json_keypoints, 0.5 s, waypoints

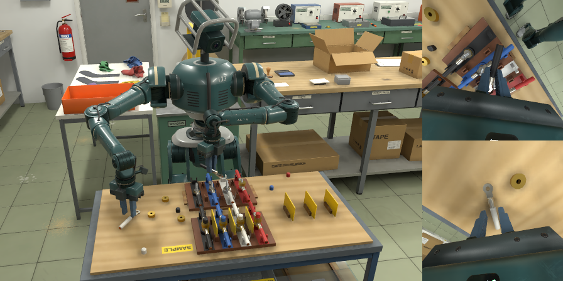R 539 -344 47, 0 -1 -100, 54 84 -1, 26. L 393 -26 116, 0 -2 -100, -62 78 -1, 13. Base. Camera 1752 -229 903, -89 13 -44, 15 99 0
{"right": {"points": [539.0, -343.6, 167.5, 526.1, -363.7, 47.6, 551.0, -324.9, 47.3]}, "left": {"points": [392.8, -24.5, 235.6, 382.3, -13.4, 115.4, 402.9, -39.4, 115.8]}, "base": [0.0, 0.0, 0.000]}

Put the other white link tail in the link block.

{"right": {"points": [538.2, -343.6, 168.0, 525.3, -363.6, 48.2, 550.2, -324.8, 47.9]}, "left": {"points": [378.3, -86.8, 220.0, 377.7, -75.4, 99.8, 378.3, -103.5, 100.4]}}
